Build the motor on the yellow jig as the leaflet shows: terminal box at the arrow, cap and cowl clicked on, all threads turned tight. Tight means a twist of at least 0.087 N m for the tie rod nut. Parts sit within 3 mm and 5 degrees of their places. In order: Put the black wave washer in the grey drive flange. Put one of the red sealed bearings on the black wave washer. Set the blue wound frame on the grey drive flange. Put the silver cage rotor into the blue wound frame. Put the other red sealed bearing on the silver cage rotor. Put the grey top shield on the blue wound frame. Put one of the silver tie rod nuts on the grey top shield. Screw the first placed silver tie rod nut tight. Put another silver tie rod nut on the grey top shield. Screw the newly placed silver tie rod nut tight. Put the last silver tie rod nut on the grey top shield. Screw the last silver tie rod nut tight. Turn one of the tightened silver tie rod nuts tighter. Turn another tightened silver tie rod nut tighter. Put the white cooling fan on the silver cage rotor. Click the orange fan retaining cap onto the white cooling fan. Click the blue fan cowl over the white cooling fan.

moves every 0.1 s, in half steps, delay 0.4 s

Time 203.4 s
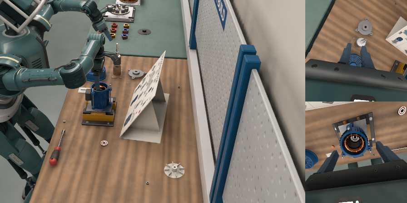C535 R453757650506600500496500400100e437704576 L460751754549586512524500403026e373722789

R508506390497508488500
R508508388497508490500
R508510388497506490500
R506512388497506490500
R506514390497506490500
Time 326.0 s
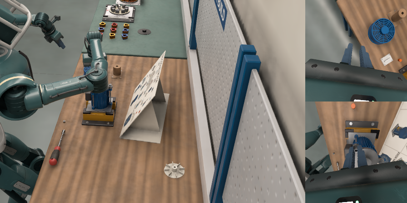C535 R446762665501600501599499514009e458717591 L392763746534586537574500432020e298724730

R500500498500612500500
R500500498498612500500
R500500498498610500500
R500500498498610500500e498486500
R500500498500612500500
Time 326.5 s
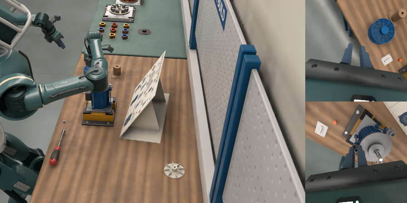C535 R446762665501600501565500424009e458716590 L392763746534586537574500432020e298724730

R500500498500612500500
R500500498498612500500
R500500500498610500500
R500500500500586500500
R500500500500544500500
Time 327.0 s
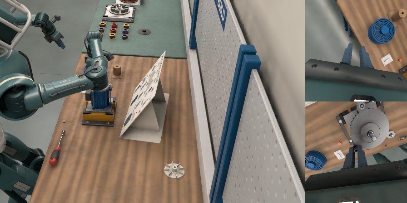C535 R446762665501600501460502408009e458713590 L392763746534586537574500432020e298724730

hold
hold
R500500500500500500510
R500500500500500500509
hold
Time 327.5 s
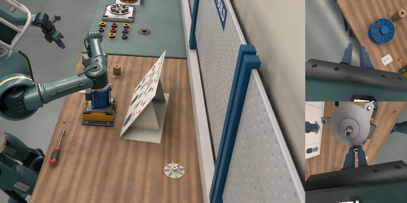C535 R446762665501600501411501455009e458712590 L392763746534586537574500432020e298724730

hold
R500500500500492500500
R500500500500456500500
R500500500500416500500
R500500500500394500500
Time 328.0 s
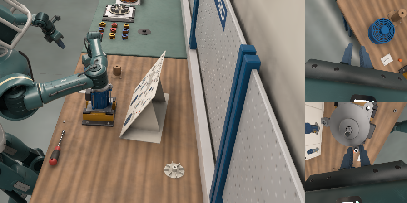C535 R446762665501600501411501455018e458712590 L392763746534586537574500432020e298724730

R500500500500388500500
R500500500500388500500
R500500500500388500500
R500500500500388500500
R500500500500390500500
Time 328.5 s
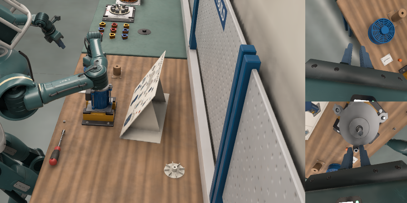C535 R446762665501600501443501418018e458713590 L392763746534586537574500432020e298724730

R500500500500390500500
R500500500500388500500
R500500500500388500500
R500500500500390500500
R500500500500390500500
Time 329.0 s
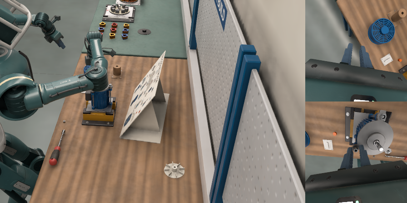C535 R446762665501600501540501408018e458715590 L392763746534586537574500432020e298724730

R500500500500388500500
R500500500500388500500
R500500500500388500500
R500500500500390500500
R500500500500390500500
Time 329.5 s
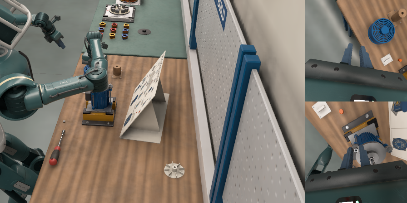C535 R446762665501600501599499484018e458716591 L392763746534586537574500432020e298724730

R500500500500388500500
R500500500500388500500
R500500500500390500500
R500500500500390502500
R500500500500388500500
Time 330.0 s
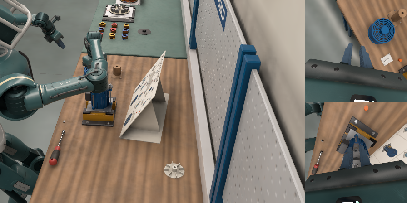C535 R446762665501600501558499581018e458717591 L392763746534586537574500432020e298724730

R502502500500388500500
R500500500500388500500
R500500500500396500500
R500500500500434500500
R500500500500474500500
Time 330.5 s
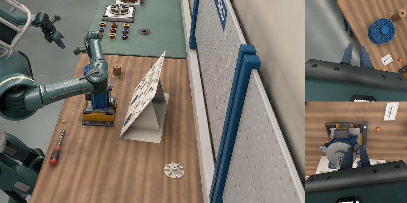C535 R446762665501600501472499596018e458718591 L392763746534586537574500432020e298724730

hold
R500500500500500500482
hold
hold
hold
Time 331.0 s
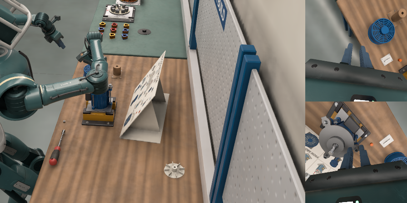C535 R446762665501600501416500555018e458718591 L392763746534586537574500432020e298724730

R500500498500508500500
R500500498500546500500
R500500498500586500500
R500500500498608500500
R500500500498612500500
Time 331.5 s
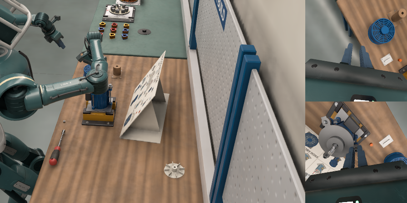C535 R446762665501600501416500555009e458718591 L392763746534586537574500432020e298724730

R500500498500612500500
R500500498500610500500
R500500498500610500500
R500500498500612500500
R500500498500612500500
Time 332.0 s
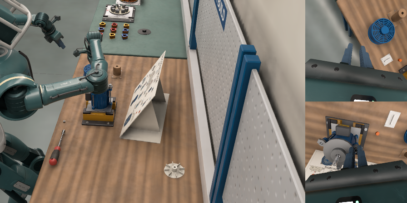C535 R446762665501600501473499596009e458718591 L392763746534586537574500432020e298724730

R500500498500612500500
R500500500500610500500
R500500500498610500500
R500500500500612500500
R500500498500612500500
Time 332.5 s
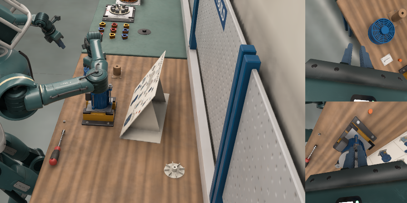C535 R446762665501600501567499574009e458717591 L392763746534586537574500432020e298724730

R500500498500610500500
R500500498498610500500
R500500498498612500500
R500500498500612500500
R500500498500612500500
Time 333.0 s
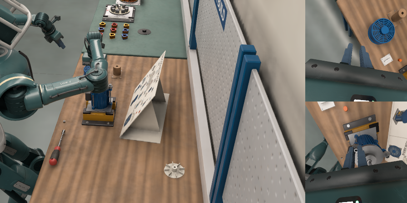C535 R446762665501600501599499483009e458717591 L392763746534586537574500432020e298724730

R500500500498612500500
R500500500498610500500
R500500500500610500500
R500500498500612500500
R500500498500612500500
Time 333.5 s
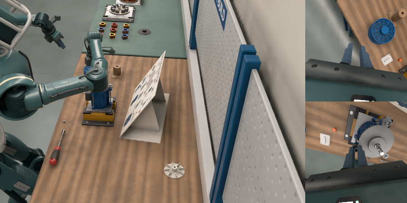C535 R446762665501600501539501408009e458716590 L392763746534586537574500432020e298724730

R500500498500612500500e500488496
R500500498500604500500
R500500498500566500500
hold
R500500498498504500500
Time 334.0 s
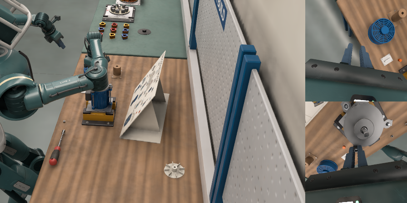C535 R446762665501600501443501418009e458714590 L392763746534586537574500432020e298724730

hold
hold
R500500498500498500510
R500500498500498500509
R500500500
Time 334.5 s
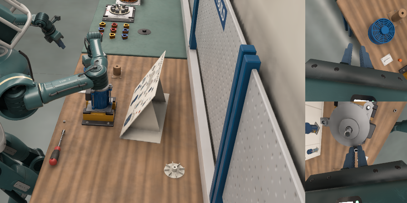C535 R446762665501600501410501456009e458713590 L392763746534586537574500432020e298724730

hold
R500500500500492500500
R500500500500456500500
R500500500500416500500
R500500500500394500500
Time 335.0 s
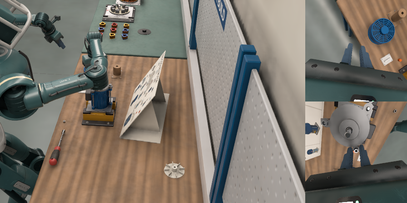C535 R446762665501600501411501455018e458713590 L392763746534586537574500432020e298724730

R500500500500388500500
R500500500500388500500
R500500500500388500500
R500500500500390500500
R500500500500390500500
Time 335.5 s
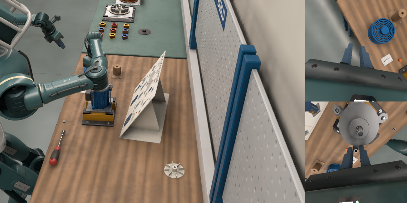C535 R446762665501600501443501418018e458714590 L392763746534586537574500432020e298724730

R500500500500388500500
R500500500500388500500
R500500500500388500500
R500500500500390500500
R500500500500390500500
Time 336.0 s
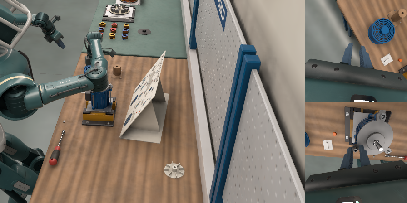C535 R446762665501600500539500408018e458715590 L392763746534586537574500432020e298724730

R500500500500388500500
R500500500500388500500
R500500500500390500500
R500500500500390502500
R500500500500388502500
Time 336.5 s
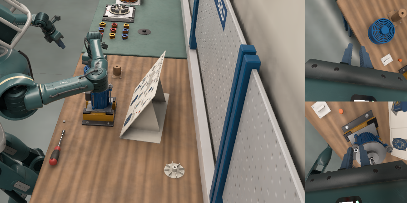C535 R446762665501600500599499484018e458716591 L392763746534586537574500432020e298724730

R500500500500388500500
R500500500500390500500
R502500500500390500500
R502500500500388500500
R500500500500388500500
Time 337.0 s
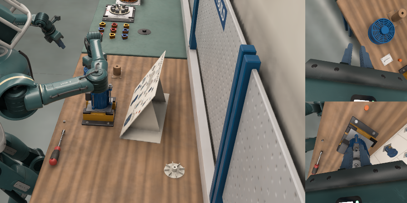C535 R446762665501600501566499575018e458717591 L392763746534586537574500432020e298724730

R500500500500388500500
R500500500500388500500
R500500500500396500500
R500500500500434500500
hold
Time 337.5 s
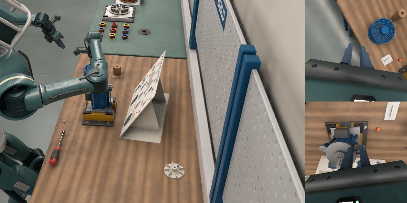C535 R446762665501600501472499596018e458718591 L392763746534586537574500432020e298724730

R500500500500496500500
R498500500500500500482
hold
R500500500
hold
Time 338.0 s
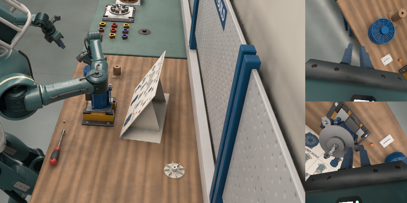C535 R447762665501600501417500555018e458718591 L392763746534586537574500432020e298724730

R502500500500508500500
R502500500500546500500
R502500500500586500500
R502500500500606500500
R502500500500612500500
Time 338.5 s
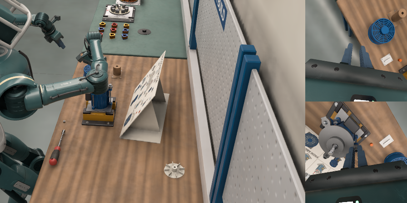C535 R446762665501600501416500555009e458718591 L392763746534586537574500432020e298724730

R502500500500612500500
R502500500500612500500
R502500498500612500500
R502500498500614500500
R502500498500612500500
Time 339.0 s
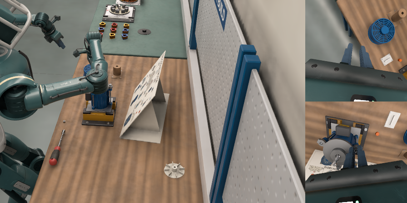C535 R446762665501600501472499596009e458718591 L392763746534586537574500432020e298724730

R502500498500612500500
R502500498498612500500
R502500498498612500500
R502500498500612500500
R500500498500612500500
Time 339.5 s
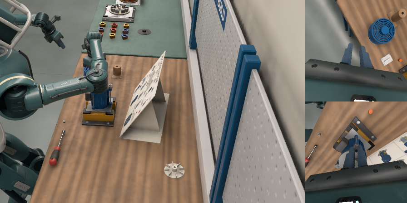C535 R446762665501600501573499568009e458717591 L392763746534586537574500432020e298724730

R500500498498612500500
R500500498498612500500
R500500498498612500500
R500500498500610500500
R500500498500610500500
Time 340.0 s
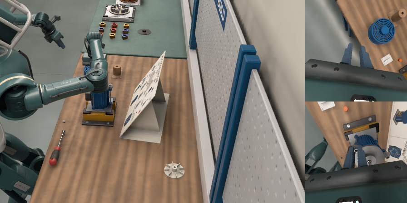C535 R446762665501600501599499484009e458717591 L392763746534586537574500432020e298724730

R500500498498612500500
R500500498498612500500e498488502
R500500498500610500500
R500500500500610500500
R500500500500612500500
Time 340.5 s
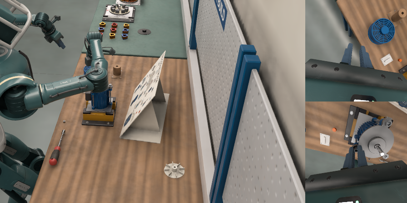C535 R446762665501600501539501408009e458716590 L392763746534586537574500432020e298724730

R500500500500612500500
R500500500500604500500
R500500500500566500500
R500500500500526502500
hold
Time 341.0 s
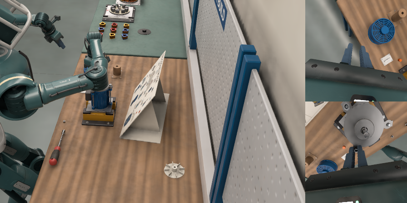C535 R446762665501600501443502418009e458714590 L392763746534586537574500432020e298724730

hold
R500500500500500500510
R500500500500500500509
hold
hold
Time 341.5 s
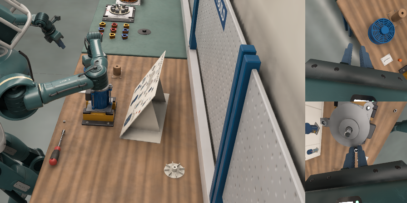C535 R446762665501600501410501456009e458713590 L392763746534586537574500432020e298724730

R500500500500492500500
R500500500500454500500
R500500500500414500500
R500500500500394500500
R500500500500390500500
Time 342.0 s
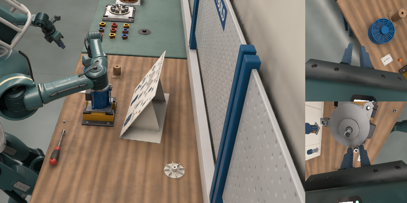C535 R446762665501600501411501455018e458713590 L392763746534586537574500432020e298724730

R500500500500388500500
R500500500500388500500
R500500500500390500500
R500500500500390500500
R500500500500388500500
